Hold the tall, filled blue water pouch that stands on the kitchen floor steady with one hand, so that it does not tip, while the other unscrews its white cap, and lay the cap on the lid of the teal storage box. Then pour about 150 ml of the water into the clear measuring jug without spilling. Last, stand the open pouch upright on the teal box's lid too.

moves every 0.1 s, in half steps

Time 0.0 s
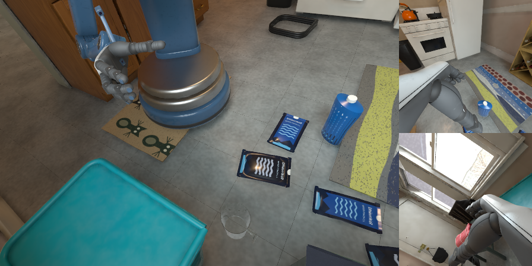C551 R453572371590487459459499409136t521485675i530648677m506649678r482650673l460647646e343619502 L592566438536587467432500427136t521515675i530352677m506351678r482350673l460353646e582426490

R498498501 L498498501
R498502501 L498502501
R498516501e501518497 L499514503e500520496
R499534503e502536499 L499532503e501536497
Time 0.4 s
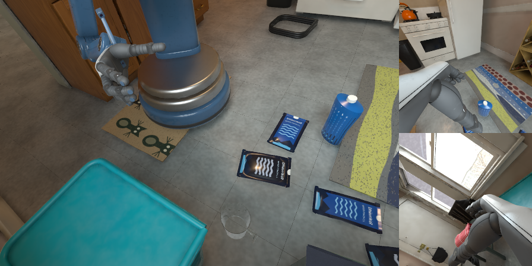C551 R453574371590488459459499409136t521485675i530648677m506649678r482650673l460647646e343620502 L592568438536587467432500427136t521515675i530352677m506351678r482350673l460353646e582427490

R499548503e503546503 L499546503e501550493
R498548501e507546506 L498548501e503552488
R498546501e505544502 L498544501e503548492
R498540501e501542497 L498540501e500544496
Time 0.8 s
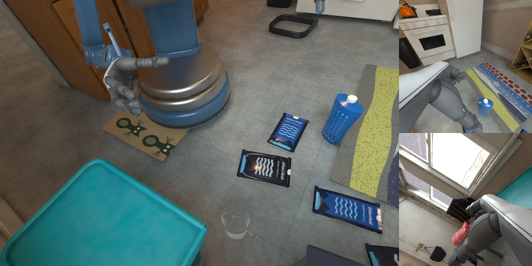C551 R453585371590487459459499409136t521485675i530648677m506649678r482650673l460647646e344630503 L592579438536587467432500427136t521515675i530352677m506351678r482350673l460353646e583438489

R499538503e498542496 L499538503e501544497
R498532501e497540493 L499530503e497538503
R498518501e495530489 L499516503e495526509
hold
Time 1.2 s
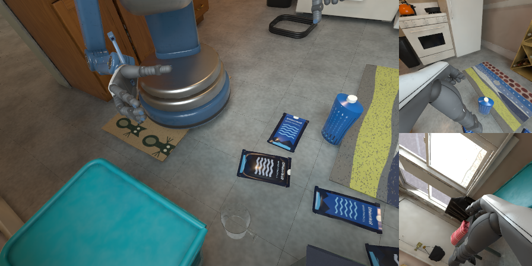C551 R453591371590487459458500409136t521484675i530648677m506649678r482650673l460647646e343638502 L592585438536587467432500427136t521515675i530352677m506351678r482350673l460353646e582445490

L498496501
hold
hold
L501514502500500504500t500499500i500501500m500501500r500501500e531530506
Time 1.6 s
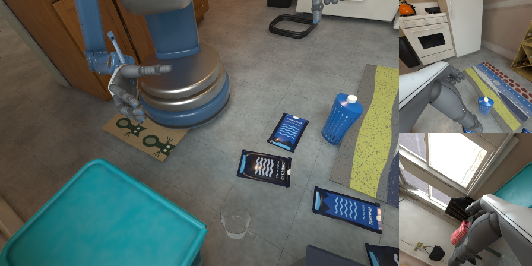C551 R453591371590487459459499409136t521484675i530648677m506649678r482650673l460647646e343638502 L592585438536587467432500427136t521515675i530352677m506351678r482350673l460353646e582445490

L503534503502500510500t500496501i500504501m500504500r500504500l500503502e560556517
L510564502503500516500t500493501i500507501m500508500r500508500l500505503e567570512
L513584501503498521500t500492501i500507501m500510500r500510500l500508504e559568505
L514596503502498525500t500493500i500506500m500505500r500505500l500503501e554572505
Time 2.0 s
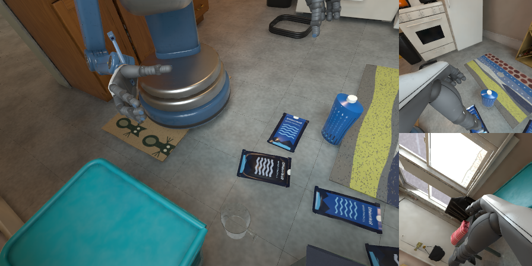C551 R453591371590488459459499409136t521484675i530648677m506649678r482650673l460647646e343638502 L594600438524592469433492426126t522507677i530360678m506360678r482360673l461361650e594458493

L515604504502500530500t500498500i500500499m500500501r500504500l500502501e554574509
L517608508502500530500t500489502i500505501m500502500l500498499
L520608511499500529500t500499500i500501500
L524608516498500529500
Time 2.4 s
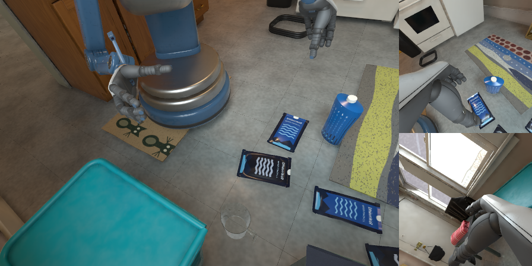C551 R453591371590488459459499409136t521484675i530648677m506649678r482650673l460647646e343638502 L598624439503595470436479426117t522501677i530363678m506362678r482362673l461363651e606474496

L526606519495500528500l499498499e540574531
L529604522494502527500e532568528
L533604525492504526500t500501500e530566528
L537602530489504525500e526562530
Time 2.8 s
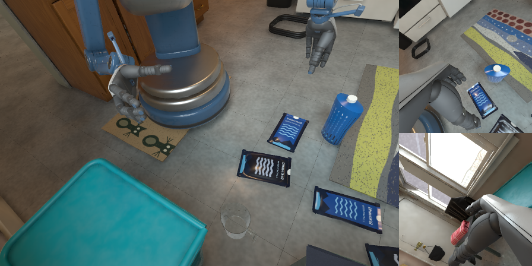C551 R453591371590487459459499409136t521484675i530648677m506649678r482650673l460647646e343638502 L603648443483592465441462429121t522504676i530362678m506363678r482362673l461364651e614489503

L541600534484504524500e522560530
L547598538481506521500e518556527
L551594541478508519500
L553586547474510516500
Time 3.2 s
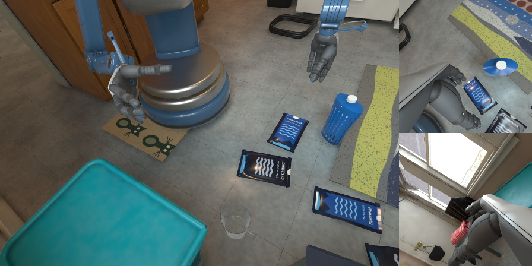C551 R453591371590487459459499409136t521484675i530648677m506649678r482650673l460647646e343638502 L612669451465582454446442439121t521505677i530362678m506363678r482362673l461364651e618502509

L554580548469512514500
L553566547466512506500
L547554543468512501500
L535532530476510500500
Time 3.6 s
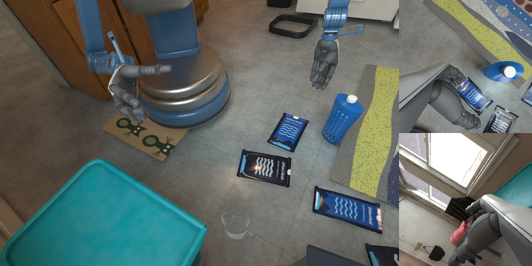C551 R453591371590487459459499409136t521484675i530648677m506649678r482650673l460647646e343638502 L621683459455566440444427461121t521505677i530362678m506363678r482362673l461364651e620514514

L525518517483506496500
L519510509487504495500
L515512509488502497500
L518512512488502497500
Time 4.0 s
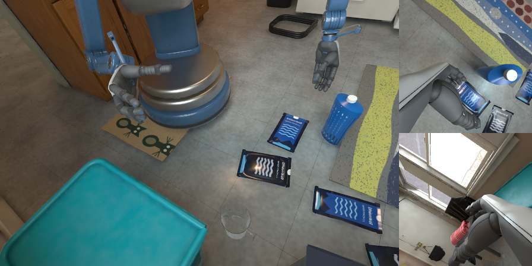C551 R453591371590487459459499409136t521484675i530648677m506649678r482650673l460647646e343638502 L625686461454560435442424471121t521505677i530362678m506363678r482362673l461364651e621520519

L521516517478506494500
L525520522470508491500
L528522525466506487500
L527518521465502485500
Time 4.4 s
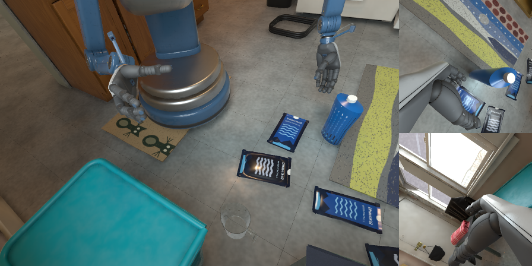C551 R453591371590487459459499409136t521484675i530648677m506649678r482650673l460647646e343638502 L630690465453548426436424491121t521505677i530362678m506363678r482362673l461364651e621530522

L523514518466500482500
L522512516467498480500
L521512513468494477500
L520512511470490476500
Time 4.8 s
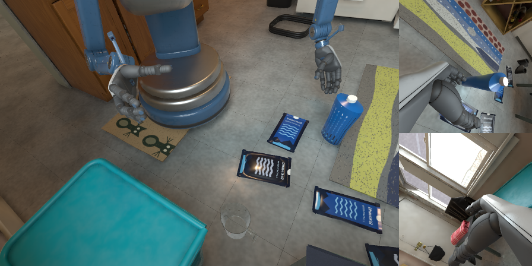C551 R453591371590487459459499409136t521484675i530648677m506649678r482650673l460647646e343638502 L635692467460536416425435508121t521505677i530362678m506363678r482362673l461364651e620544526

L517512510470488476500
L516510506472488475500
L512510501474486474500
L509510500476482475500
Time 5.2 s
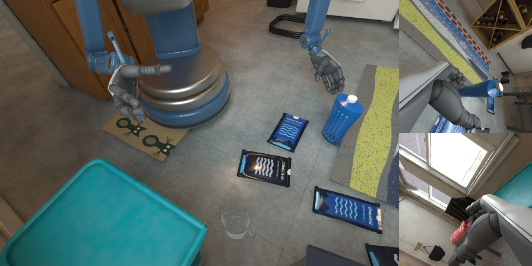C551 R453591371590487459459499409136t521484675i530648677m506649678r482650673l460647646e343638502 L639694468472525407413452513121t521505677i530362678m506363678r482362673l461364651e616558531

L504514498478480475500
L502514495480478474500
L499514492480478474500
L497514488482476473500
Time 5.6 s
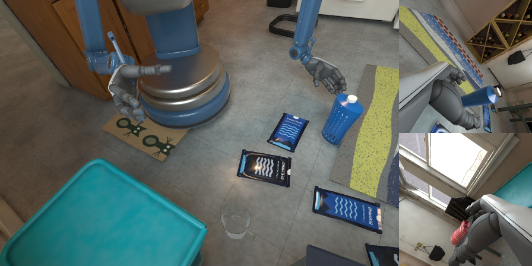C551 R453591371590487459459499409136t521484675i530648677m506649678r482650673l460647646e343638502 L641697466490515402404471506121t521505677i530362678m506363678r482362673l461364651e610574535

L491516484484474474500
L487516480485472476500
L482518475488470477500
L479518472490470478500
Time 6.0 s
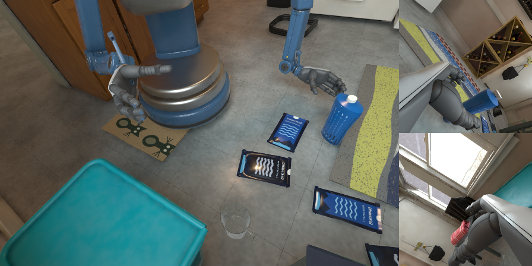C551 R453591371590487459459499409136t521484675i530648677m506649678r482650673l460647646e343638502 L639701462511507401401490488121t521505677i530362678m506363678r482362673l461364651e602590537

L479516472492472482500
L481514476494476485500
L486510482495482489500
L488506488496486491500
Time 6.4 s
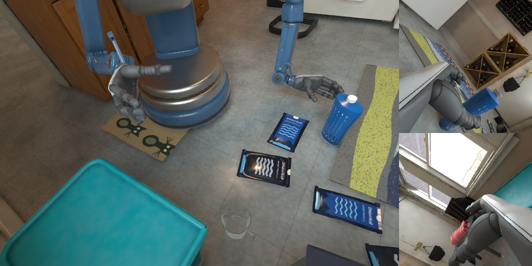C551 R453591371590487459459499409136t521484675i530648677m506649678r482650673l460647646e343638502 L636704458527501404404499473121t521505677i530362678m506363678r482362673l461364651e593602535

L495500493
hold
hold
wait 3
L500496500
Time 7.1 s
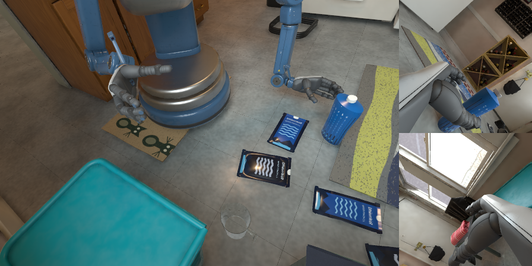C551 R453591371590487459459499409136t521484675i530648677m506649678r482650673l460647646e343638502 L636704457529500404404500471121t521505677i530362678m506363678r482362673l461364651e591604534

L500494500
hold
hold
hold
L503504488t500497500i500503500m500503500r500503500l500504502
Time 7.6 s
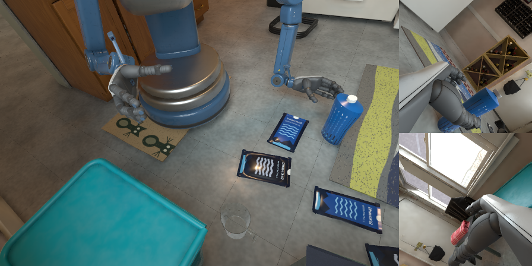C551 R453591371590487459459499409136t521484675i530648677m506649678r482650673l460647646e343638502 L636704457529500404404500471121t521505677i530362678m506363678r482362673l461364651e591604534

L509510470500502500500t500495500i500505500m500505500r500505500l500505502
L513518446t500495500i500505500m500505500r500505500l500505502
L522522429500502500500t500495500i500505500m500505500r500505500l499505502
L524522411t500495500i500505500m500505500r500505500l499506501
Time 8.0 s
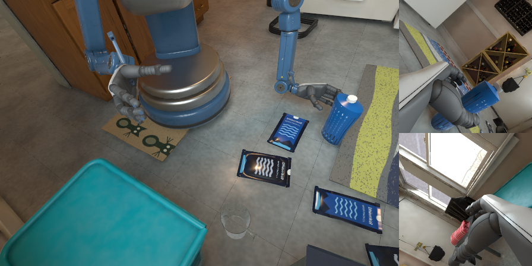C551 R453591371590487459458499409136t521484675i530648677m506649678r482650673l460647646e343638502 L640708444526499404404500474108t522498677i530369678m506369678r482368673l461373655e587609528

L527516401500500500500t500495500i500505500m500505500r500505500
L526510399501500502500t500495500i500505500m500505500r500505500l500504500
L526504404t500495500i500505500m500505500r500505500l500504500
L522500421t500495500i500505500m500505500r500505500l500504500
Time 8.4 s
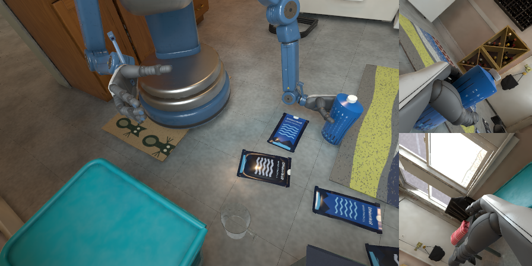C551 R453591371590487459459499409136t521484675i530648677m506649678r482650673l460647646e343638502 L645711424525498403403500475095t522492677i530375678m506375678r482375673l461380655e579617514

L517500440t500495500i500505500m500505500r500505500l500504500
L511500460t500495500i500505500m500505500r500505500l500504500
L508498473t500495500i500505500m500505500r500505500l500504500
L503498486t500496500i500505500m500505500r500505500l500504500
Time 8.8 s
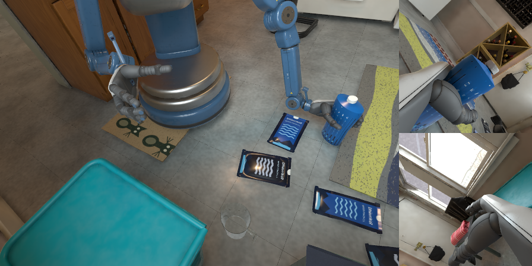C551 R453591371590487459458499409136t521484675i530648677m506649678r482650673l460647646e343638502 L648711415526499403403500474083t522486677i530382678m506381678r482381673l461385655e575619506

Lt500496500i500505500m500505500r500505500l500504500
Lt500496500i500505500m500505500r500505500l500504500
Lt500496500i500505500m500505500r500505500l500504500
Lt500496500i500505500m500505500r500505500l500504500
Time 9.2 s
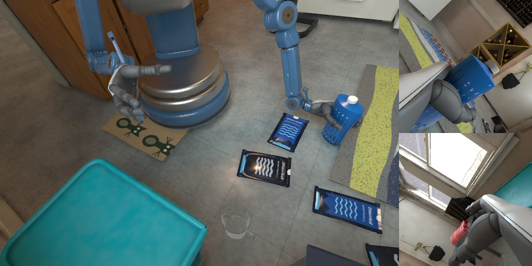C551 R453591371590487459459499409136t521484675i530648677m506649678r482650673l460647646e343638502 L648711415526500404404500474073t522482677i530388678m506388678r483387673l461390655e575619506

Lt500496500i500505500m500505500r500505500l500504500
L500496500t500496500i500505500m500505500r500505500l500504500
Lt500495500i500505500m500505500r500505500l500504500
Lt500495500i500505500m500505500r500505500l500504500
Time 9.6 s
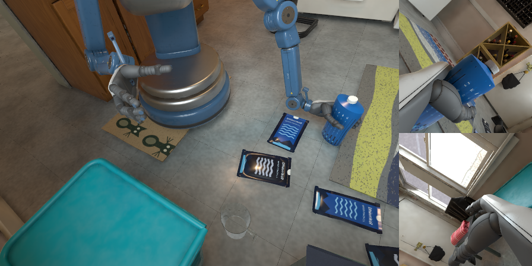C551 R453591371590487459459499409136t521484675i530648677m506649678r482650673l460647646e343638502 L648711415526500404404500474061t522477677i529394678m506394678r483393673l461395655e575619506

Lt500495500i500505500m500505500r500505500l500504500
Lt500495500i500505500m500505500r500505500l500504500
Lt500495500i500505500m500505500r500505500l500499500
Lt500495500i500505500m500505500r500505500
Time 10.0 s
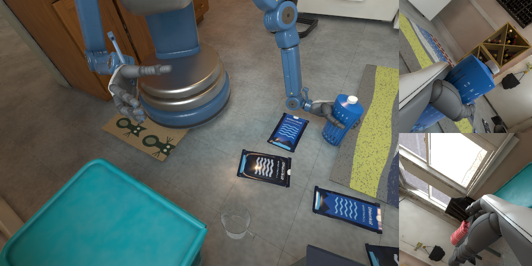C551 R453591371590487459459499409136t521484675i530648677m506649678r482650673l460647646e343638502 L648711415526500404404500474049t522471677i529400678m506400678r483400673l461397655e575619506

Lt499495500i500505500m500505500r500505500
Lt499495500i500505500m500505500r500505500
Lt500495500i500499500m500505500r500505500
Lt500499500i500498500m500505500r500505500
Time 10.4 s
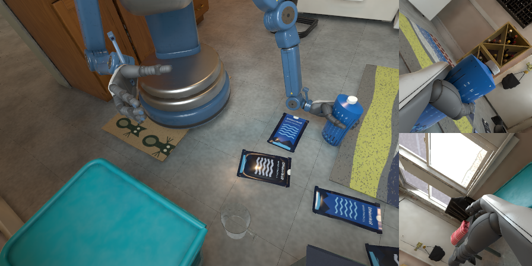C551 R453591371590487459459499409136t521484675i530648677m506649678r482650673l460647646e343638502 L648711415526500404404500474041t521466677i529403678m506405678r483405673l461395655e575619506

Lt501493499i500505499m500502499r500501500
Lt502478495i500514497m500505498r500503499
Lt503463488i500521494m500508496r500505498l500501500
Lt503461487i499520494m500510496r500506498
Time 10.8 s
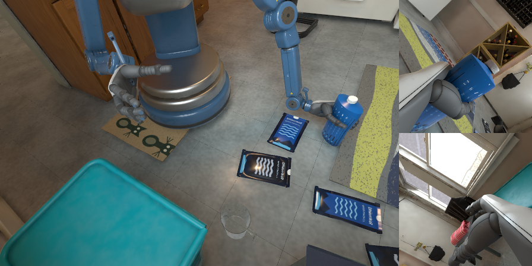C551 R453591371590487459459499409136t521484675i530648677m506649678r482650673l460647646e343638502 L648711415526500404404500474033t522461676i530406677m506407677r482406672l461396655e575619506

Li499521494m500511496
Li499521494l500501500
Ll500502500
Lr501504499
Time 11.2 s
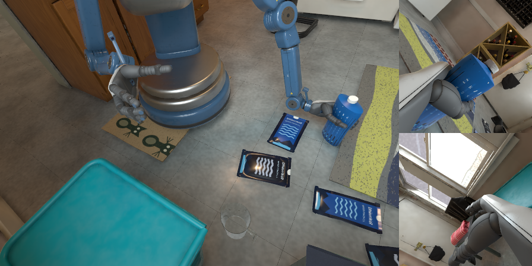C551 R453591371590487459459499409136t521484675i530648677m506649678r482650673l460647646e343638502 L648711415526500404404500474030t522459675i530408677m506409677r482408672l461397655e575619506

hold
hold
R501498502501500502500t500503501i500497501m500497500r500497500l500498501 L498482501r500504499l500502500
R503500503502500505500t500506501i500493501m500493500r500493500l500495503 L496466502
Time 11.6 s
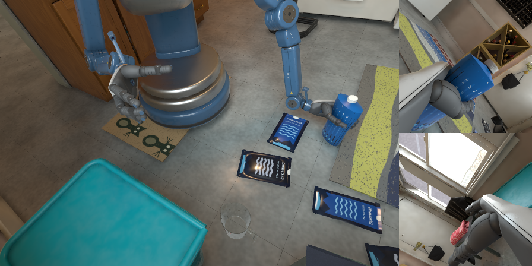C551 R453591371590489459459499409136t521486676i530647677m506648678r482648673l460646647e343638502 L647710415527500404404500473029t522459675i530408677m506409677r483408672l461399655e576618507

R506500504502498510500t500510501i500490501m500490500r500490500l500493504 L497440503
R509504505505498515500t500511501i500490500m500489500r500489500l500494503 L492420501
R510506507506498519500t500510500i500491500m500489500r500489500l501493503 L480410498499504498500r500505499l500502500
R512508508508496523500t500510500i500490500m500489500r500490500l500494503 L462412493499508498500
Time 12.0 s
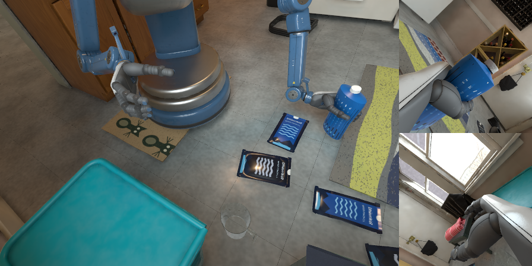C551 R455593372591501460460498409113t522499677i530633678m506634678r482634673l461634652e337635496 L644695415527500404404500473029t521459675i530408677m506409677r482408672l461400655e591605516

R513508505507496525500t500510500i500490500m500489500r500490500l500494502e455468437 L440432487499514498500
R516508506507496525500t500511500i500489500m500489500r500489500l500494502e463466435 L423454479497518499500l500502500
R518510507507496525500t500511500i500489500m500489500r500489500l500491502e472468436 L411474476497518499500
R516508506507496525500t500510500i500489500m500489500r500489500l500490501 L407480473497518499500
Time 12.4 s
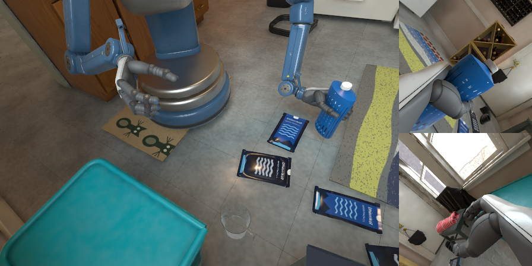C551 R459597373590519462462496408085t522513677i530619678m506620678r482620673l461625655e330629484 L627687411516500401401500484029t522459675i530408677m506409677r482408672l461402655e597598519

R516508506507496525500t500510500i500489500m500489500r500489500l500490500 L407484473499520498500t502466488r501505499l500502500
R516508506509496526500t500509500i500496500m500495500r500495500 L409482472497520497500e497502488
R518510507509496526500t500502500i500495500m500495500r500495500l500495500 L409484472497518499500
R518508507508496527500t500502500l500496500 L407484473499518498500r501506498l500502499
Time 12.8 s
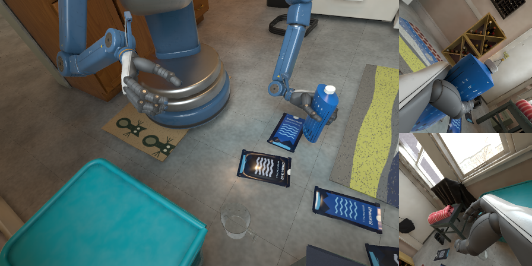C551 R463600374586538466465495407069t522521677i530611678m506611678r482612673l461616655e329624472 L607684405504499400400500496029t522459675i530408677m506409677r482409672l461403655e597598518

R518508507507496525500t500502500m500499500 L408484475499518498500
R518506505509496525500t501516498i500492499m500496499e513476440 L407484473500518500500
R518508505509496525500t500501500i500500499m500499500e517474438 L407484473500520500500
R519508505507496525500t500498500i500501500 L407484473499520498500
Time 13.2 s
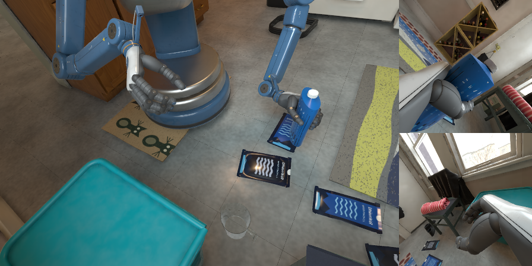C551 R466604376578555470468494406058t522528676i530607677m506608678r482611673l461614655e332620461 L587682399492499400400501508029t522459675i529408677m506409677r483409672l461404655e596600516

R520508506508496527500 L408484475499518498500
R520508506509496526500m500501500 L407484473500518500500
R520510506509496525500 L410484474500518500500
R520510506509496525500 L407484473499518498500
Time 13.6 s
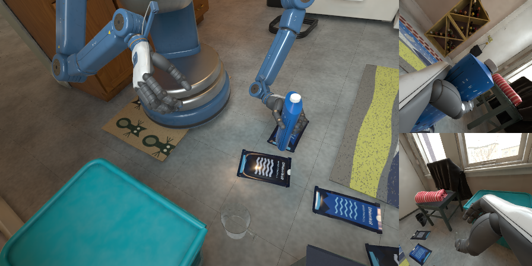C551 R470607377567570475471494404065t522523677i530609678m506609678r482611673l461614655e339617451 L567680394480499402402501520029t522459675i529408677m506409677r483409672l461404655e593602514

R520510506508496527500e541476449 L408486475499518498500
R519508505508496527500e543474448 L410484474500518500500
R521510504509496525500e545476454 L409484472502518499500
R520510506509496525500e547478458 L409486472502518499500
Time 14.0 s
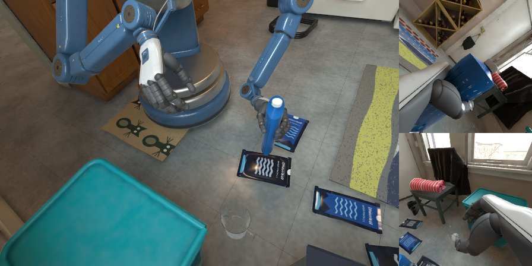C551 R474611378553583482475495403065t522523677i530609678m506609678r482610673l461613655e348612441 L546677388468499405405501532029t522459675i529408677m506409677r483409672l461404655e590606511

R520510506507496525500e550478460 L410484474499518498500
R522510506507498525500e553478462 L408486475499518498500
R522510506509498525500 L407484473502518499500
R522510506509496525500 L409484472502516499500e482512469
